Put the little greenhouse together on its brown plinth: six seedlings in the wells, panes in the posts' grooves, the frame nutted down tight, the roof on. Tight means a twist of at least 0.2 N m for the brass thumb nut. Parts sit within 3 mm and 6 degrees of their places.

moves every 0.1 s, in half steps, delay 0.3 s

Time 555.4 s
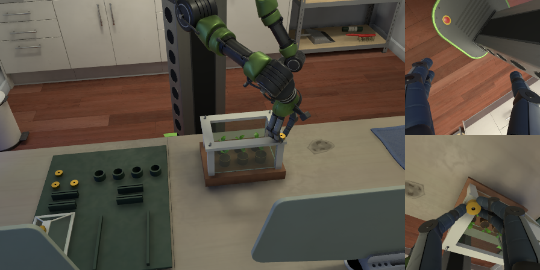C539 R554679469498600500411498454015t500483645i512515646m488515646e488605529 L560734616469594514414466538126t500575645i512426647m488426647e554612619

R500498502497624497500
R500496500495600495500
R500496500495560495500
R500496500
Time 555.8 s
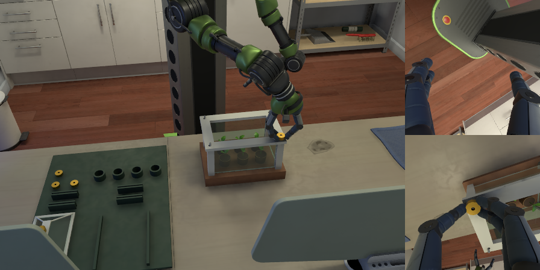C539 R554679469498600502404498529015t500482645i512514646m488515646e483609539 L560734616469594514414466538126t500575645i512426647m488426647e554612619

R500496500498508499500
hold
hold
R499498502500496500500t500508498i500496499m500496498
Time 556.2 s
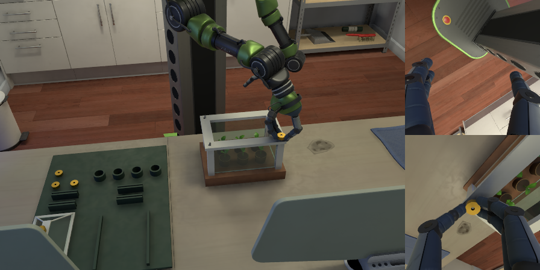C539 R555678469500600500420500560015t500482645i512514646m488514646e482610542 L559734616469594514414466538126t500575645i512426647m488426647e554612619

R499498502500488500500t500503499i500499499m500498499
R499498502500456500500t500499500i500501500m500501500
R498498500500422500500t500498500i500502500m500502500
R498496500500394500500t500497500i500503500m500503500
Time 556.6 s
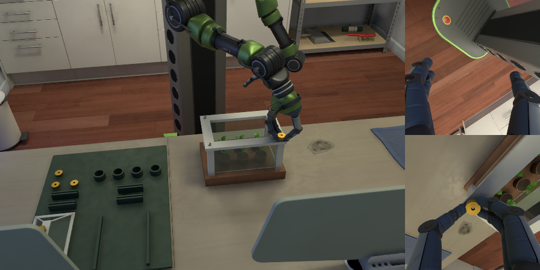C539 R555679469500600500420500559015t500482645i512515646m488514646e482609542 L559734616469594514414466538126t500575645i512426647m488426647e554612619

R498496500500378498500t500496500i500504500m500504500
R500496500501370498500m500504500
R500498500501368498500t500498499m500503500
R502496500501368498500i500502500m500503500
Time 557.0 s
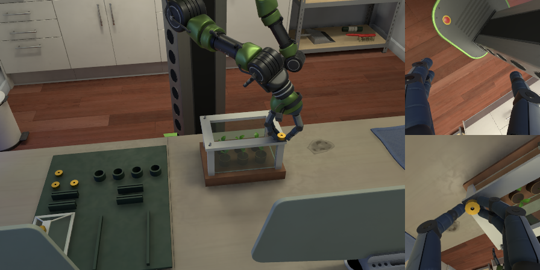C539 R554678469499600500402499518022t500478645i512517646m488517646e484608537 L559734616469594514414466538126t500575645i512426647m488426647e554612619

R500498502502368500500t500501500i500502500
R500498502502366500500i500502500m500502500
R499498502500366500500t500500501
R499496502500366502500i500501500
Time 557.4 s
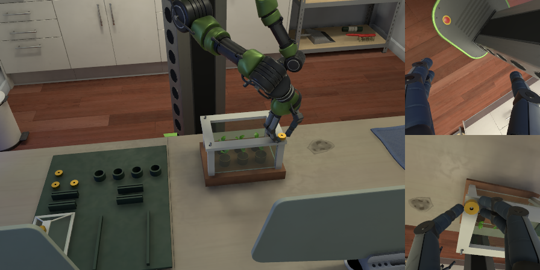C539 R555678469500600499417500444027t500476645i512520646m488520646e491603525 L559734616469594514414466538126t500575645i512426647m488426647e554612619

R499496502500368502500
R499496504502400501500
R499496504502442501500
hold
